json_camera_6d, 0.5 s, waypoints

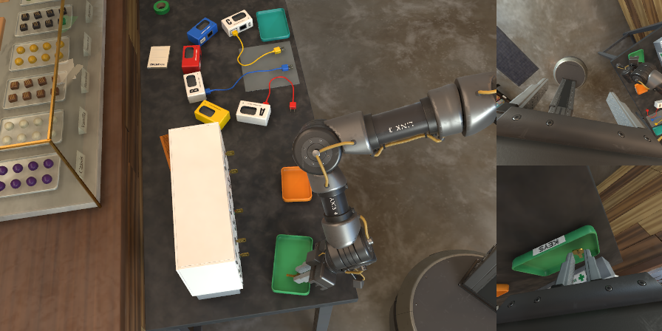R 135 282 1287, -56 42 72, -24 74 -62, 19. L 436 201 735, 8 51 86, -73 -55 40, 110. Camera 1298, -8 -51 -86
{"right": {"position": [0.135, 0.282, 1.287], "rotation": [0.798, 0.516, 0.313, -0.236, 0.745, -0.624], "gripper": 0.019}, "left": {"position": [0.436, 0.201, 0.735], "rotation": [-0.678, 0.658, -0.326, -0.730, -0.554, 0.400], "gripper": 0.110}}

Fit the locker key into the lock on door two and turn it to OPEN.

{"right": {"position": [0.107, 0.219, 1.239], "rotation": [0.534, 0.801, -0.270, -0.632, 0.166, -0.757], "gripper": 0.000}, "left": {"position": [0.436, 0.200, 0.735], "rotation": [-0.679, 0.657, -0.326, -0.729, -0.555, 0.401], "gripper": 0.110}}
